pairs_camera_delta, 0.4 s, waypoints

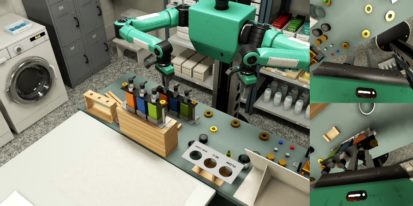R 56 -104 1638, 7 77 64, -54 -51 67, 20. L 413 -46 1445, 6 76 65, -17 -63 75, 32. Base. Camera 1162, -7 -76 -65

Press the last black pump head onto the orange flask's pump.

R: position x=+0 y=-2 z=-1 rotation rx=+0.3 ry=+0.1 rz=-0.2 grip=-10 | L: position x=+0 y=+0 z=+0 | base forward=+0 left=+0 turn_left=+0.0
